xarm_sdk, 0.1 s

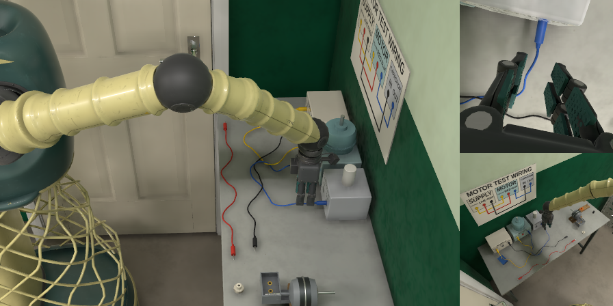R 839 -249 89, 1 0 -100, -21 -98 0, 36. Camera 457 -1335 1323, 11 72 -69, 99 -15 0
arm.set_servo_cartesian([839.3, -248.7, 89.3, -179.9, -0.6, -12.2])
arm.set_gripper_position(275)

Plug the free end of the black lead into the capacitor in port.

arm.set_servo_cartesian([809.4, -253.2, 90.9, -179.7, -0.1, -25.2])
arm.set_gripper_position(274)
